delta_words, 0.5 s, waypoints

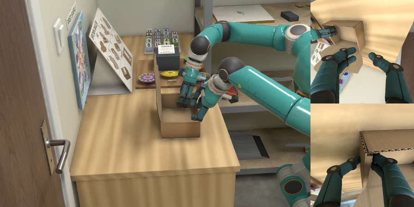R 69 774 1411, -32 94 -13, 5 -12 -99, 4, tips 0 -10 143, 12 11 145, -12 10 144. L 100 644 1116, -36 79 49, -20 45 -87, 29, tips 0 24 145, 12 -22 147, -12 -22 146. Base. Camera 801, -2 48 88, 100 4 0

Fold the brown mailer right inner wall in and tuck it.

R right 1 down 2 close 3t500517491i500490496m500485494 L right 1 tipaway 0 close 1t500500500i500500500m500500500 B498501500
